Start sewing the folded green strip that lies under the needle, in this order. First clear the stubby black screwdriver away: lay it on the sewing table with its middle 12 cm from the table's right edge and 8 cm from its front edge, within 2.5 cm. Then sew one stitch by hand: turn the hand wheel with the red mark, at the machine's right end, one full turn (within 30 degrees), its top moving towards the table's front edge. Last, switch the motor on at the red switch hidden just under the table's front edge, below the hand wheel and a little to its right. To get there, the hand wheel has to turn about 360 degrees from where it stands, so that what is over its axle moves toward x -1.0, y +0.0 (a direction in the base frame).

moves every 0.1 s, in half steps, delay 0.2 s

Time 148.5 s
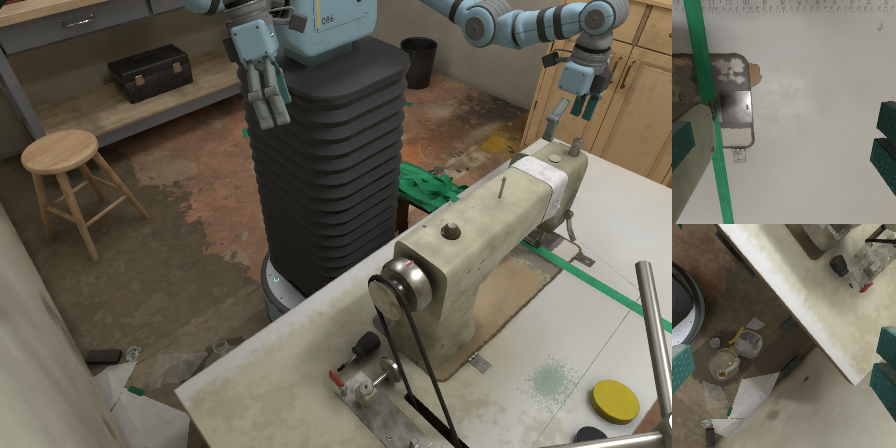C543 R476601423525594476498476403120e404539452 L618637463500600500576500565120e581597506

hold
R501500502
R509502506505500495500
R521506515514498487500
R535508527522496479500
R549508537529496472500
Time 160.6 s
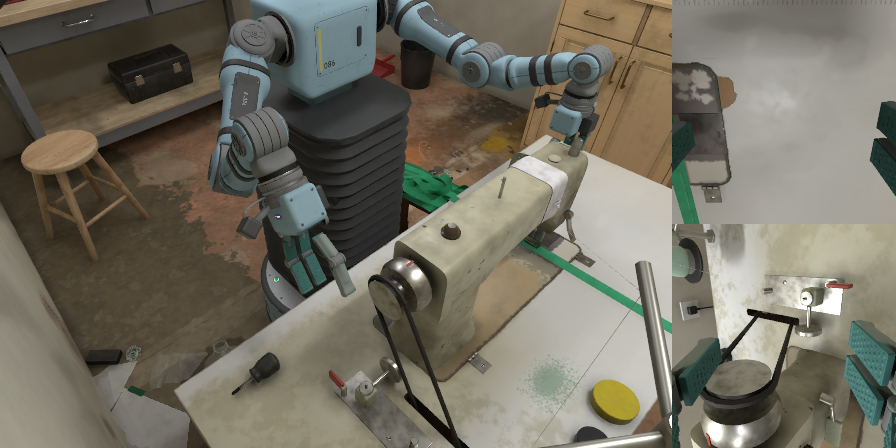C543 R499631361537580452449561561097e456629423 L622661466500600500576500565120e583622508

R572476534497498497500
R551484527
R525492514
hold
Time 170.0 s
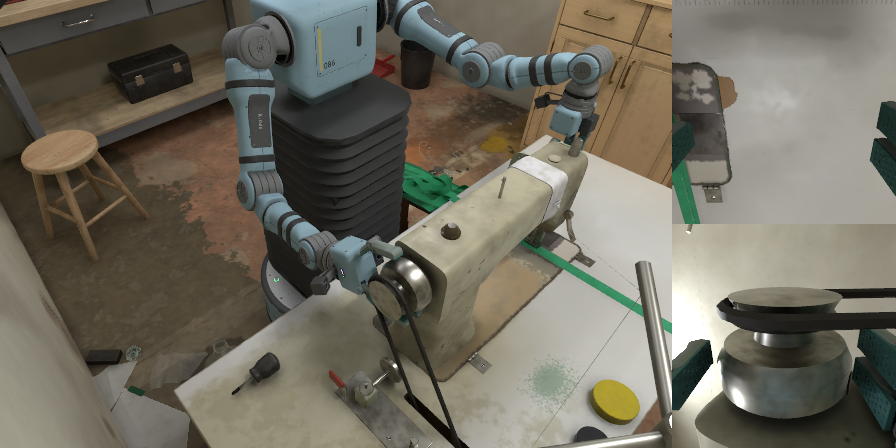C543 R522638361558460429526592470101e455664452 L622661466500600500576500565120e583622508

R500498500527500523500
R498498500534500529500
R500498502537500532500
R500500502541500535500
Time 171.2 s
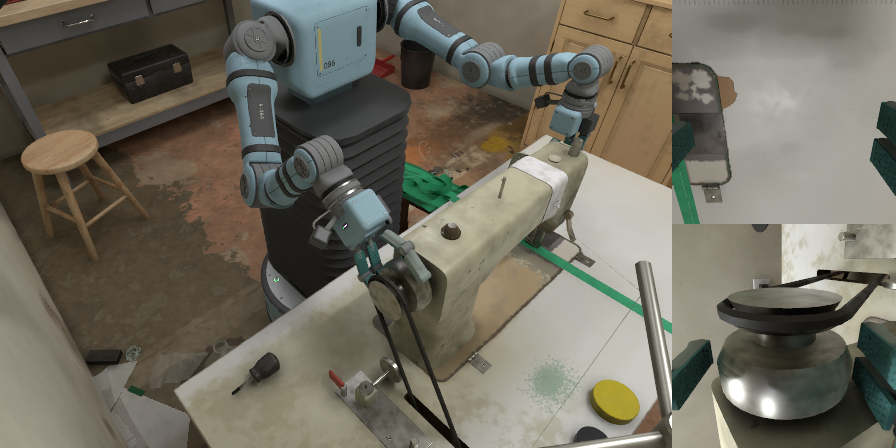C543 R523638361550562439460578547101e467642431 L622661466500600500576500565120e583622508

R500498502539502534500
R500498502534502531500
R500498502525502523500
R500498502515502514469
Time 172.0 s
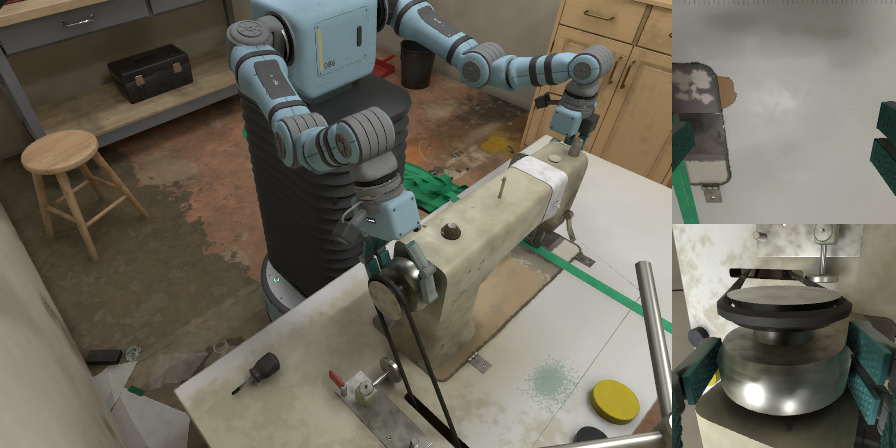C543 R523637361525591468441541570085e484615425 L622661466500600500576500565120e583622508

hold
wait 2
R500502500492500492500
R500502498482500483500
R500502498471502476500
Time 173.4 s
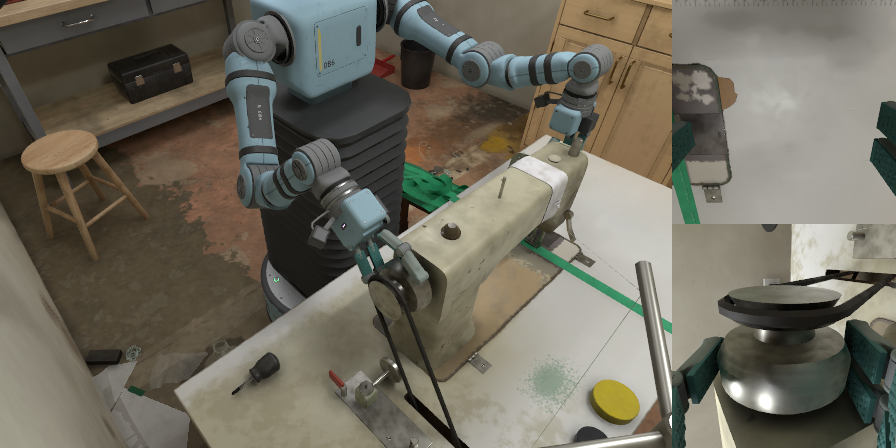C543 R522637361557544430471590533084e459650436 L621661466500600500576500565120e583622508

R501500494465500467500
R501500496467500467500
R501500496466500469500
R503500497468500470500
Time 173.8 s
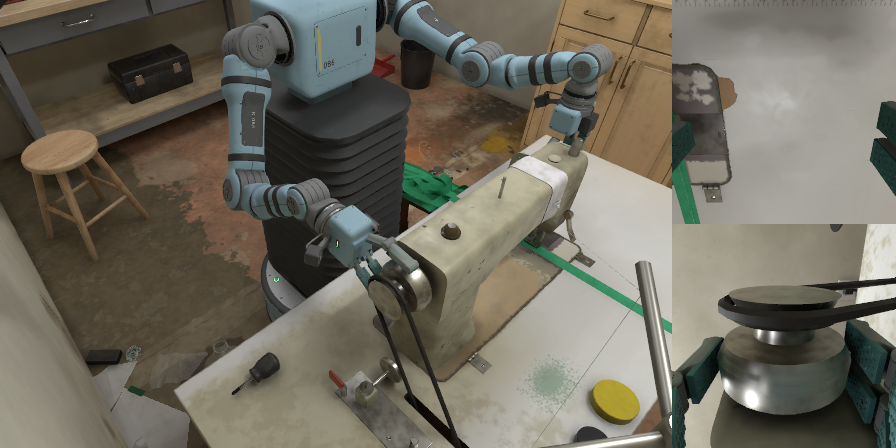C543 R522638361563504423497600502084e449660447 L621661466500600500576500565120e583622508

R503498497472500472500
R503498497482500481500 L500500500
R503498497489500487517
hold
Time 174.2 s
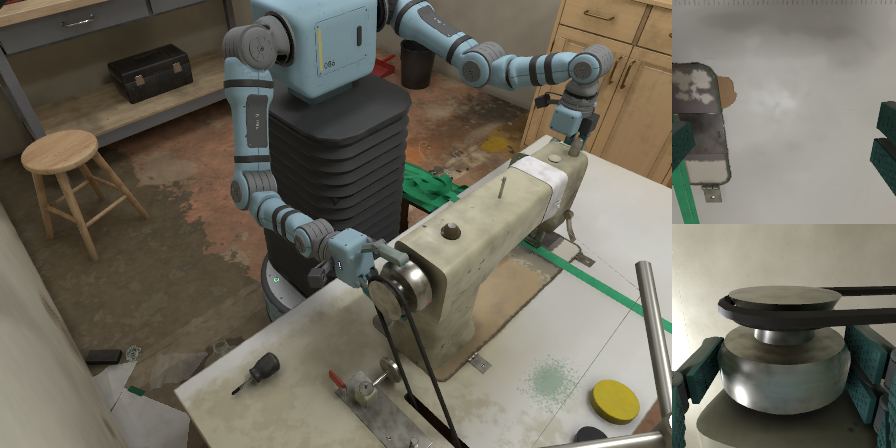C543 R522638361560468427520595475084e453664452 L622661466500600500576500565120e583622508

R503498497500500498500
hold
R500500500504500501500
R500500500511500507500
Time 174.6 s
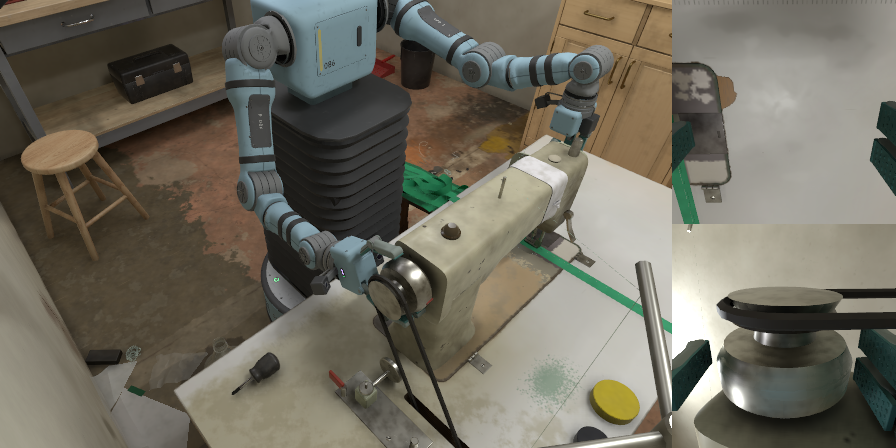C543 R523638361558460429526592469101e455664452 L622661466500600500576500565120e583622508

R500500500519500515500
R500500500529500524500
R498498500536500531500
R498496501537500532500
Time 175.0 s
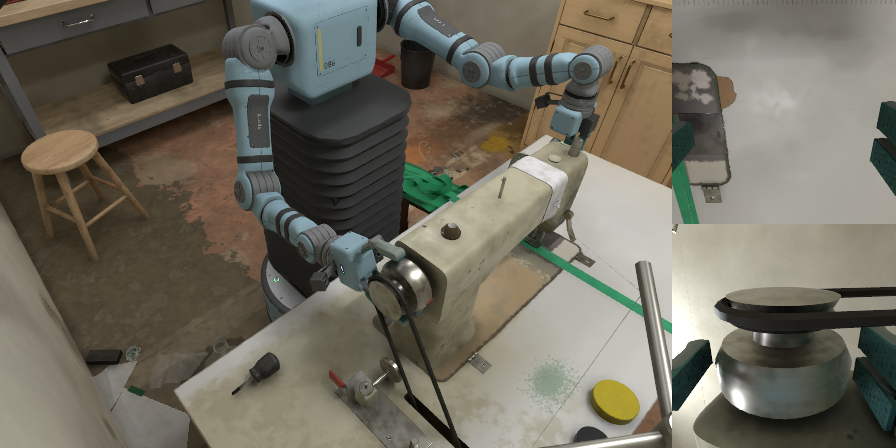C543 R523638361560469426520595476101e453664452 L622661466500600500576500565120e583622508

R501500502539498532500
R500502500541498535500
R500500500540500537500
R500500500540500537500
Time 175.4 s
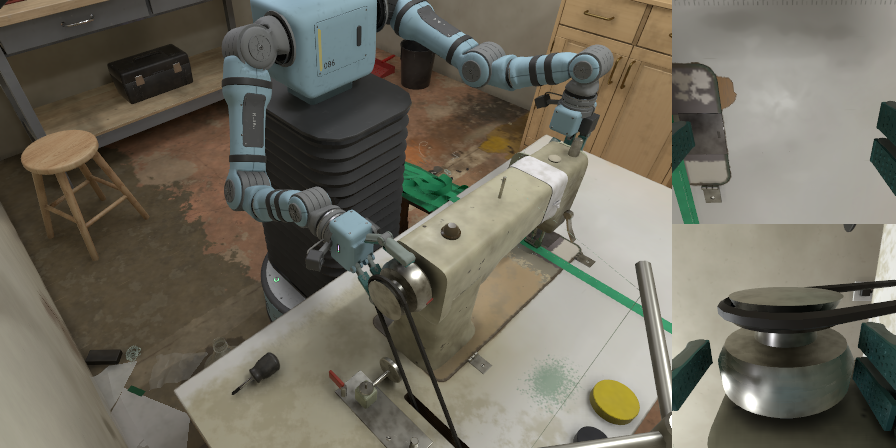C543 R523637361563505422497600504101e450660446 L622661466500600500576500565120e583622508

R500502500543500535500
R500500500543500535500
R500500500543500535500
R500500500543500535500
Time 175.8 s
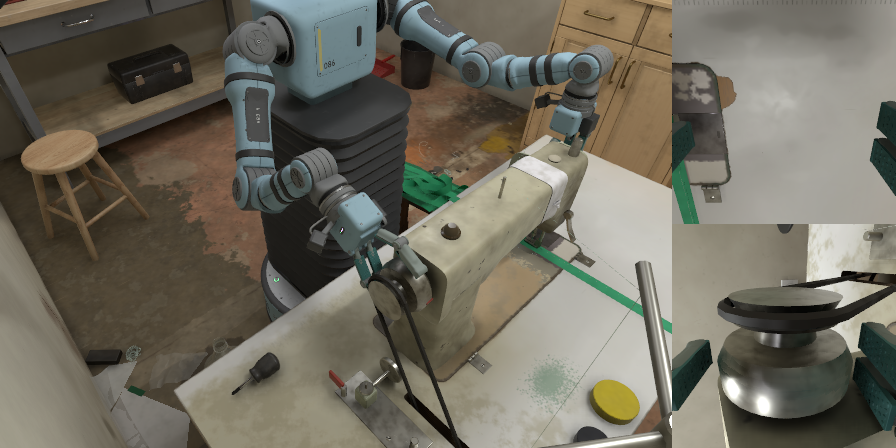C543 R523638361556544430471590534101e459650436 L622661466500600500576500565120e583622508

R500500502543500535500
R500498502539500534500
R500498502534502531500
R500498502523502522500
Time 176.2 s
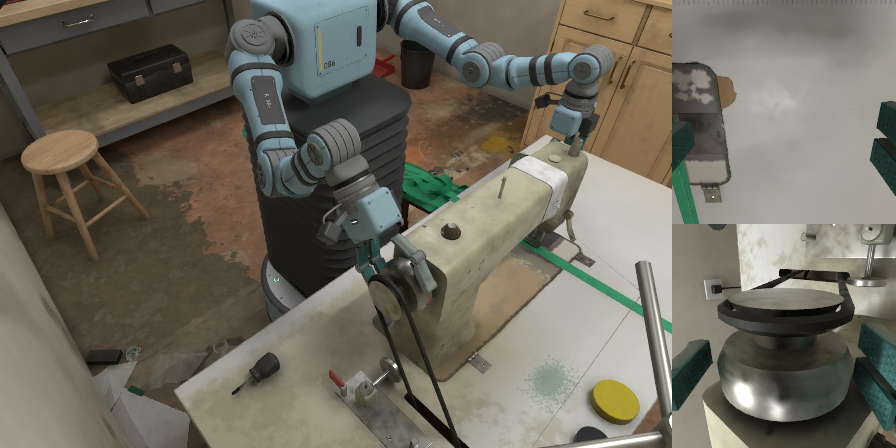C543 R523638361540577450450564558101e475633428 L622661466500600500576500565120e583622508

R500498502515500514468
hold
R498500500501502502500
hold
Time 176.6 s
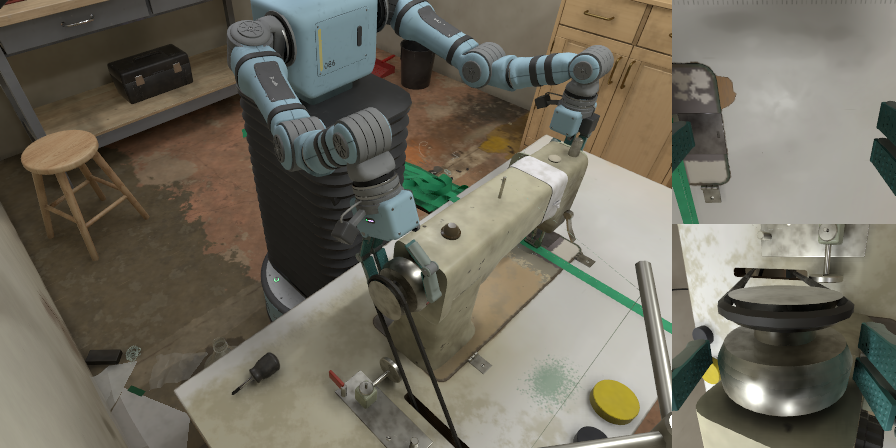C543 R523637361526591468441541569100e484616425 L622661466500600500576500565120e583622508

hold
hold
R500500498497502497500
R500502498490502491500
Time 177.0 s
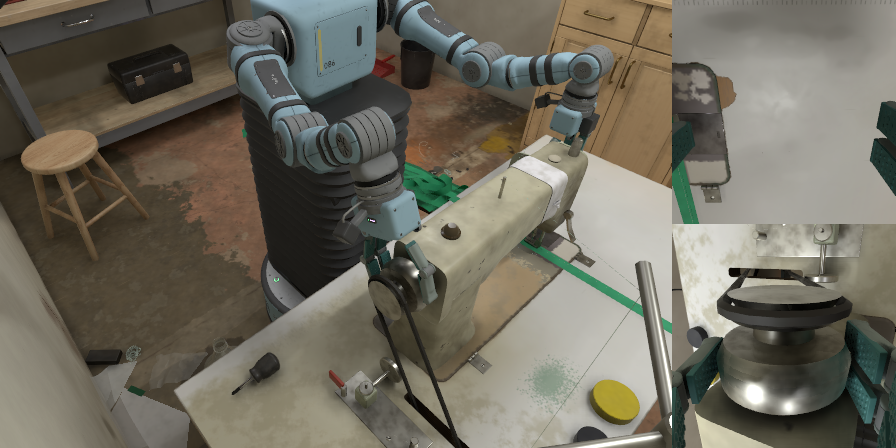C543 R523637361525592468440540569085e484615425 L622661466500600500576500565120e583622508

R499502498481502485500
R499502498471502476500
R499502498464502469500
R499502496463502468500
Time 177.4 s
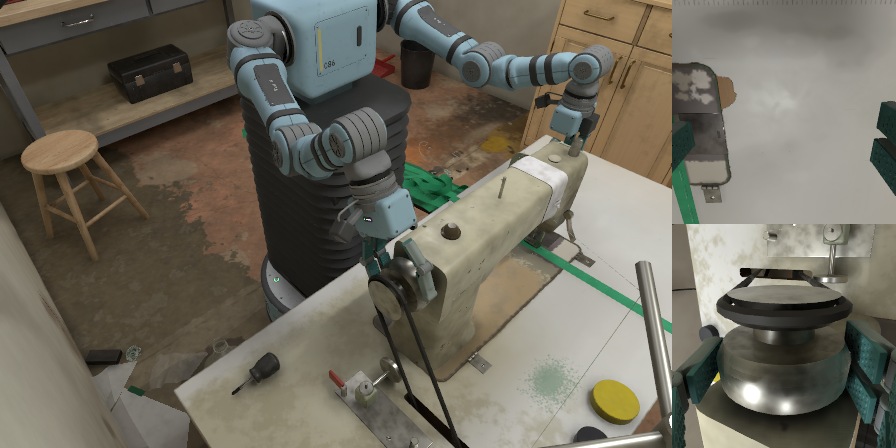C543 R523637361530587461443549566084e481622426 L622661466500600500576500565120e583622508

R499502496463502466500
R499502496461500466500
R499502496461500466500
R499502496461500466500
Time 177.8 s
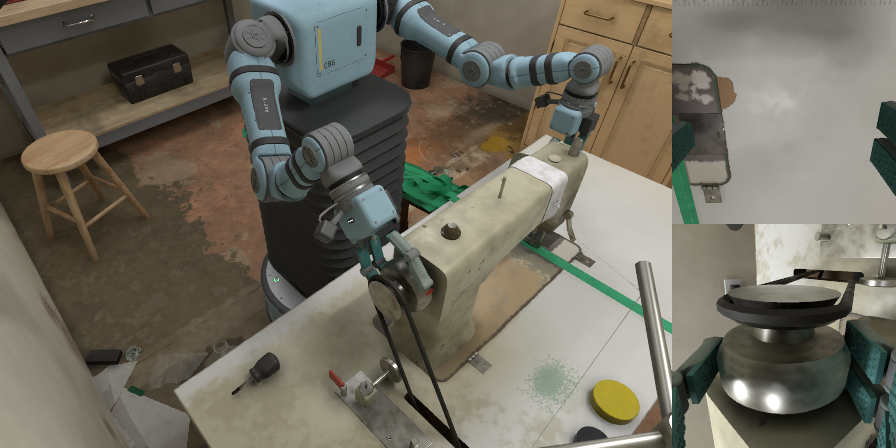C543 R523637361551558436462582543084e463647434 L622661466500600500576500565120e583622508

R499502496461500466500
R499500494461500466500
R499500494463500466500
R499500494464502469500
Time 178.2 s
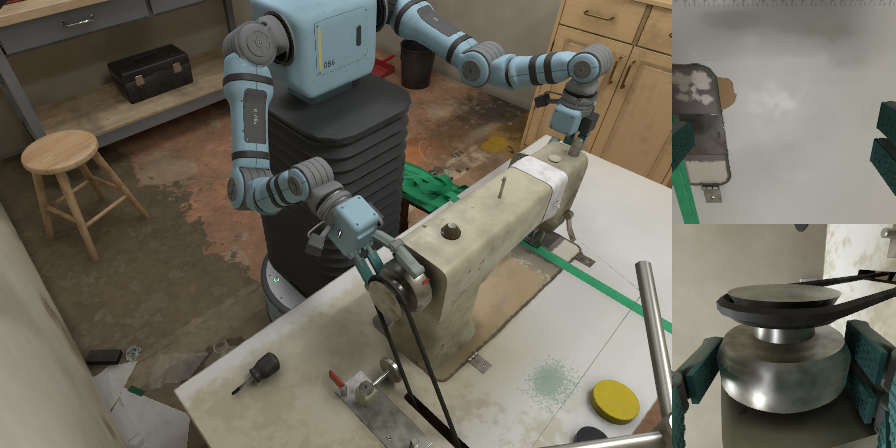C543 R523637362561524425484597518085e453656441 L622661466500600500576500565120e583622508

R501500494464502469500
R501500494466500471500 L499500498
R501498494471500476500
R501498496480500483500
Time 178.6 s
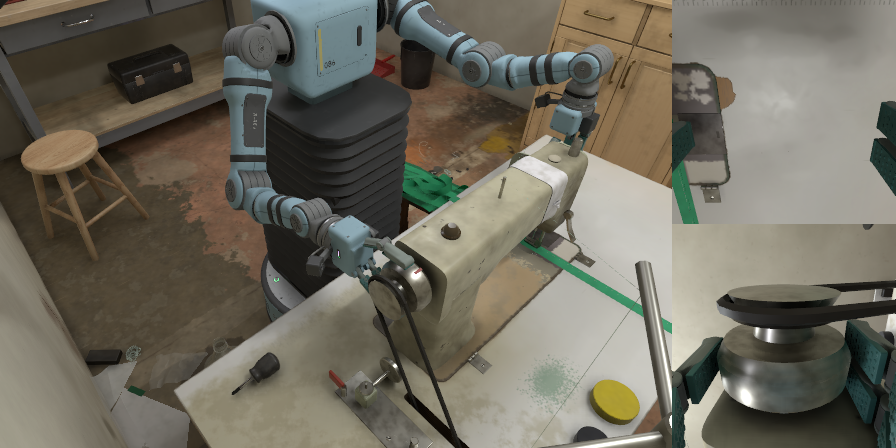C543 R523638362562484423510599488085e450663451 L622661466500600500576500565120e583622508

R501498496484500488500
hold
R501498496498500500500
hold
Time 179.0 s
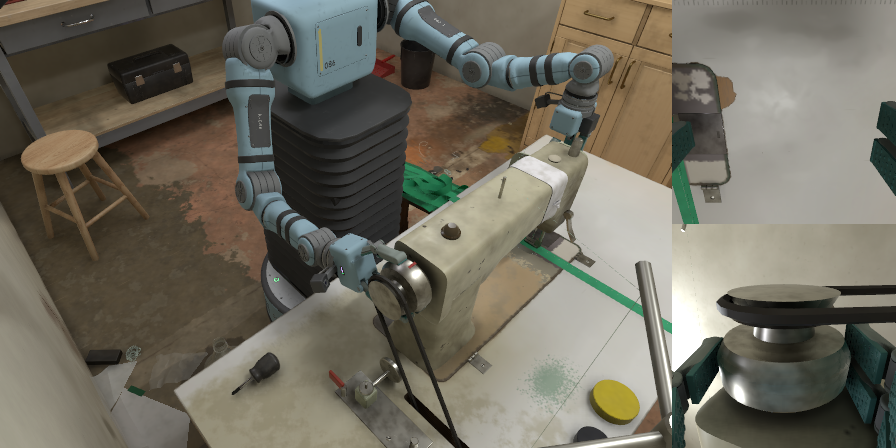C543 R523638362558461429526592470085e455664452 L622661466500600500576500565120e583622508

hold
R500500498500500500500
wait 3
R500500500 L500500498
hold
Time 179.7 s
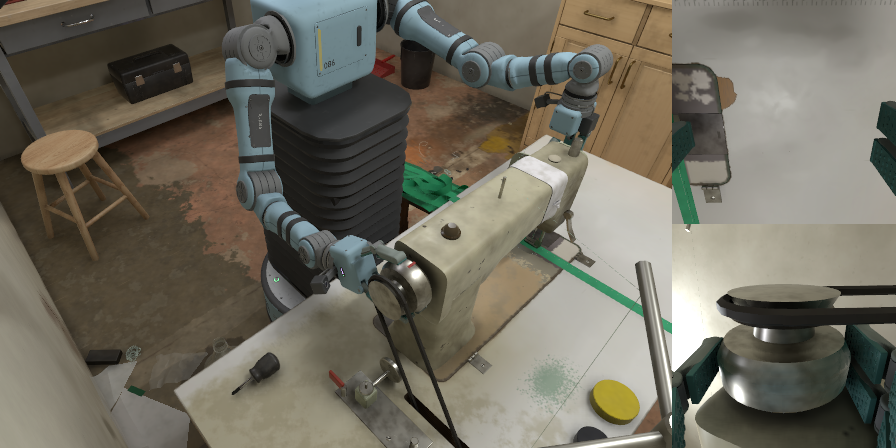C543 R523638362558460429526592470085e455664452 L622661466500600500576500565120e583622508

hold
hold
R500500500500500500516
hold
hold
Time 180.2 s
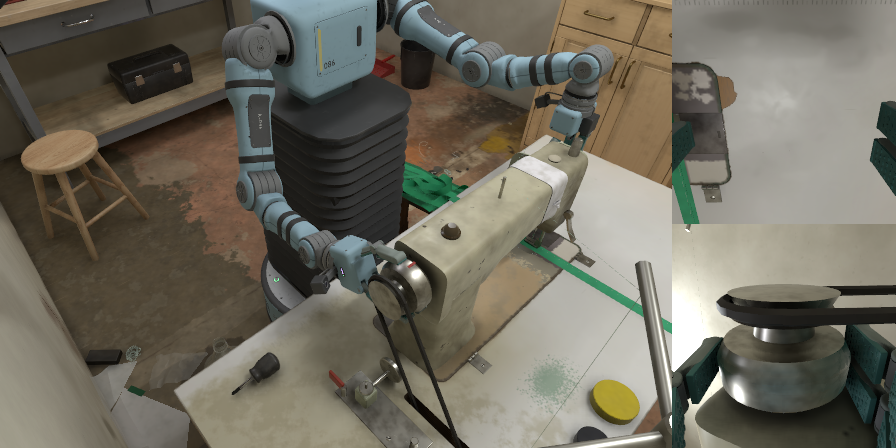C543 R523638362558460429526592470085e455664452 L622661466500600500576500565120e583622508

R500500500
hold
R488506514
R469518536500500500497
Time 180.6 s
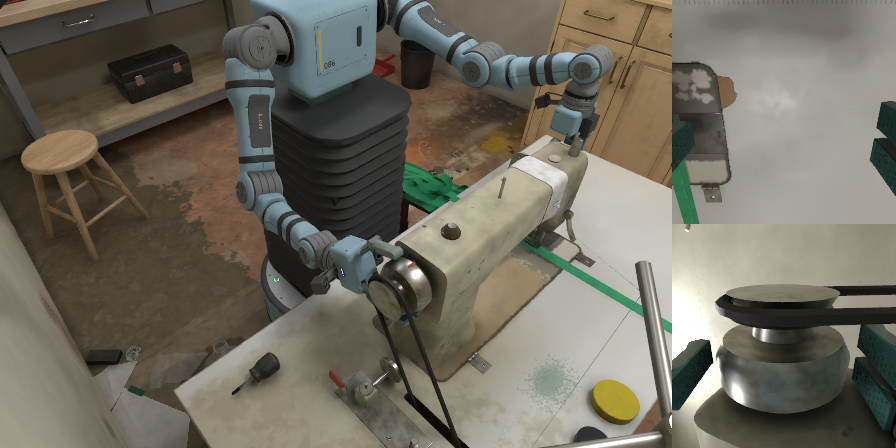C543 R523638361558460429526592470101e455664452 L622661466500600500576500565120e583622508

R448530553503498497500
R431538561508494494491
R421542563515490489500
R416542558520484484493
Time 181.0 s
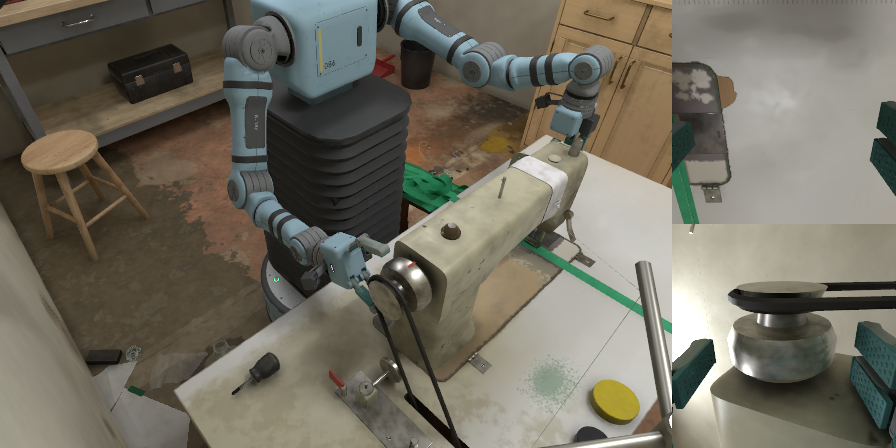C543 R514643370559462429527592473096e441667460 L622661466500600500576500565120e583622508

R415542551523482483500
R416542549523482483493
R416544549525484481500
R416546549525484481492
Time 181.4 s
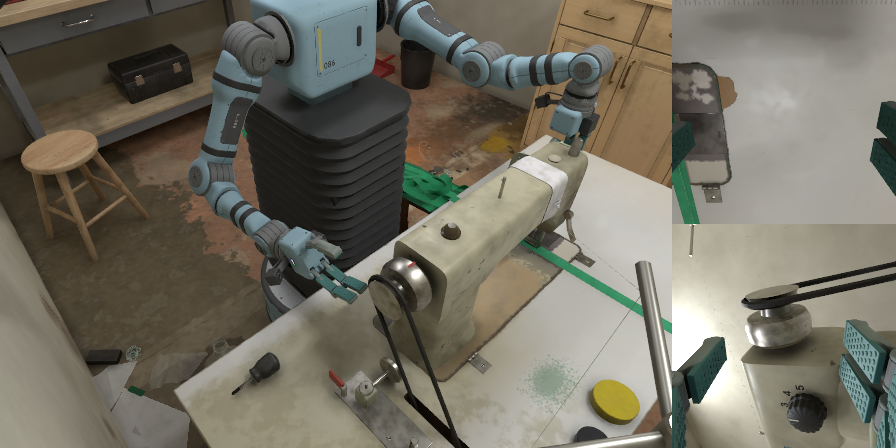C543 R496653382564468430538592492082e417661468 L622661466500600500576500565120e583622508

R419552546525484481500
R422558541527486482490
R425568535531488483500
R434578527533492483489
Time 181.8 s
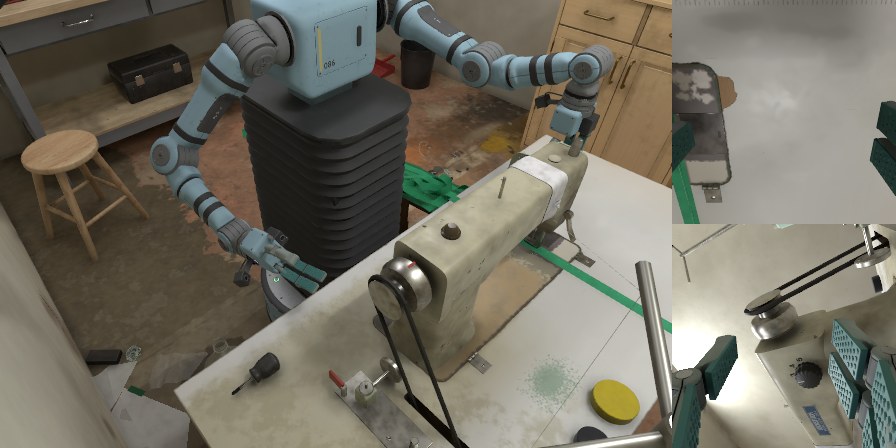C543 R480663391568473432548587513069e405652471 L622661466500600500576500565120e583622508

R448588512532498485500
R461602499533502490490
R474606487535504492500
R482606481534508494494
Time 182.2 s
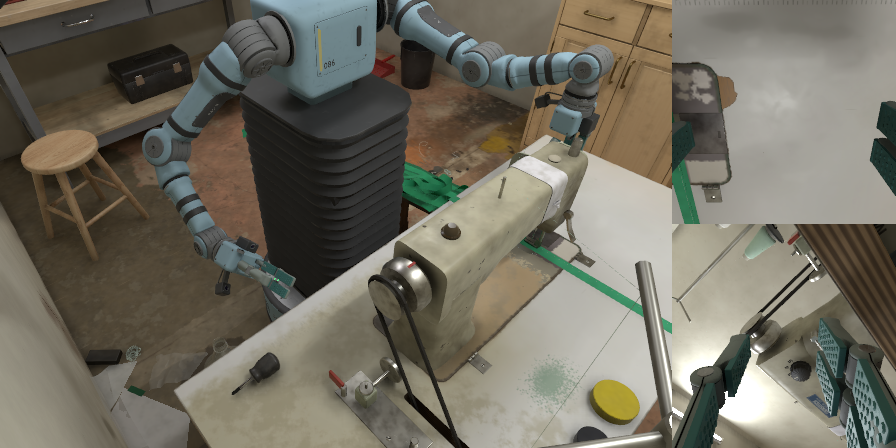C543 R465679397570481431556574536050e402651477 L622661466500600500576500565120e583622508

R486592482531508499500
R489574485525506500500
R494544490516504500500
R499518496
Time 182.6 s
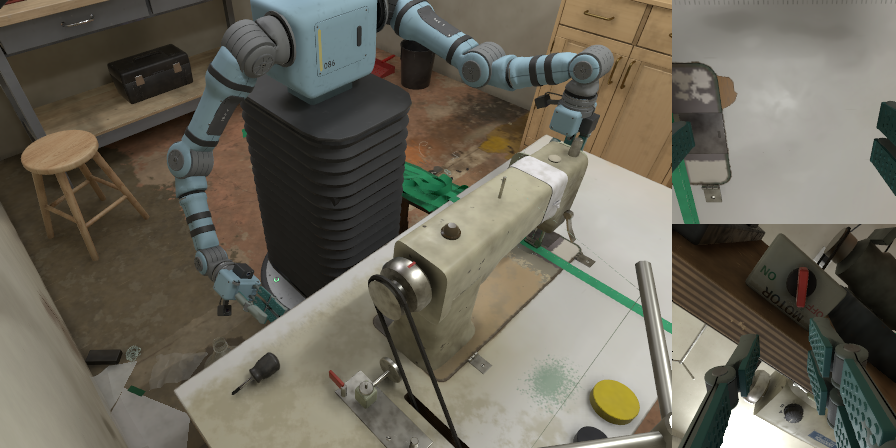C543 R461702394567495426561561550036e413661477 L622661466500600500576500565120e583622508

R498504500
hold
R500500500500500502496
R511500488
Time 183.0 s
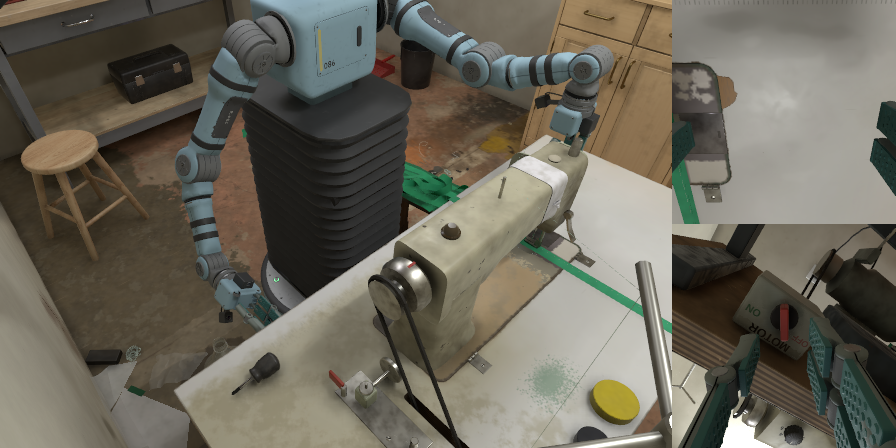C543 R460708393565500424562557553036e416662475 L622661466500600500576500565120e583622508

R526500469500502500495
R534500461
R532500463
R527500467
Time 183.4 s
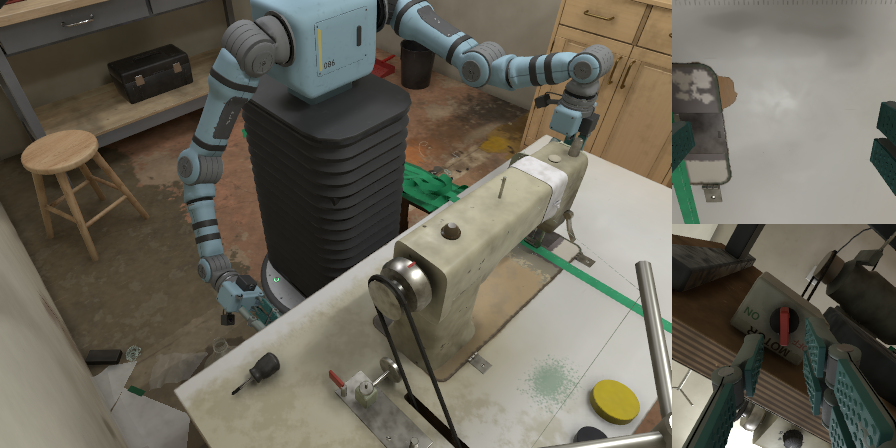C543 R464708388565500424563557553029e421664472 L622661466500600500576500565120e583622508

R523500473502500500497
R514500483
hold
hold
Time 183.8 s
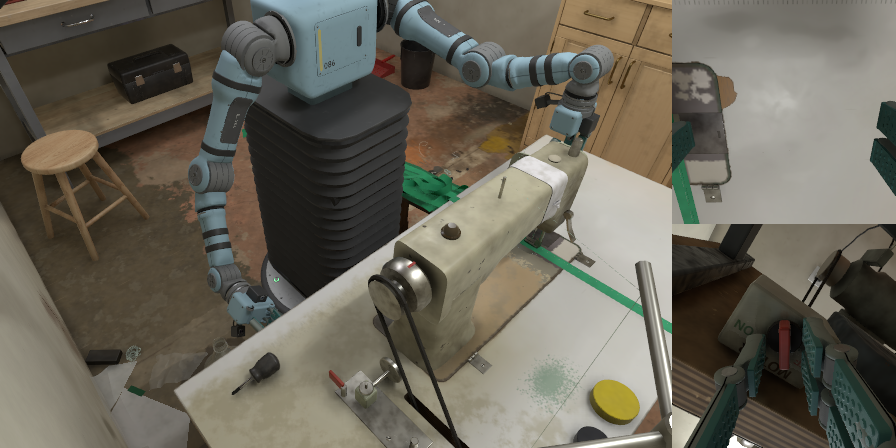C543 R469708382565500424563557553026e425665468 L622661466500600500576500565120e583622508

R500500500500500500474
hold
hold
hold
